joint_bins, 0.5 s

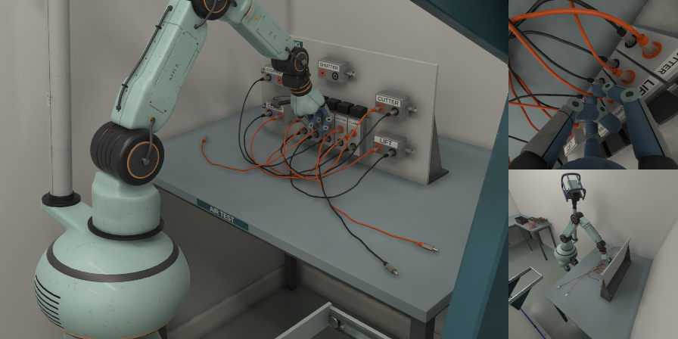R joints -2 23 100 -2 21 2, 591 23 105, 44 1 -90, 90 3 44, 14, tips 0 28 101, 9 2 142, -8 2 143. Torso joints 249. Base. Camera -644 -1115 778, 59 68 -43, 74 -67 -4

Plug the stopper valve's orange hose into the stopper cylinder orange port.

128 128 128 128 128 128 47 128 128 129 131 131 131 125 132 131 128 128 128 128
